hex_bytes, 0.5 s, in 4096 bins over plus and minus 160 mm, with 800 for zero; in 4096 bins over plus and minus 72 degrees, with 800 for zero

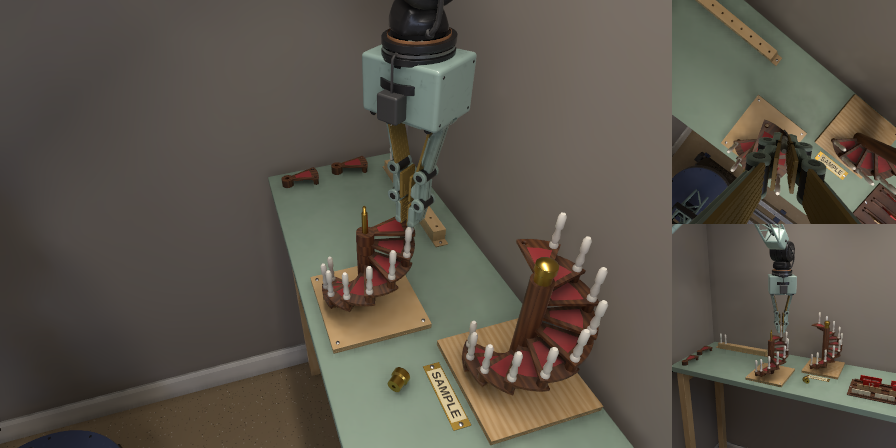R 87 436 566, 0 100 0, 71 0 -70, 9. Base. Camera 652, -4 63 78, 100 7 0

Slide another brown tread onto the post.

8037FB753800800800DA1800800800
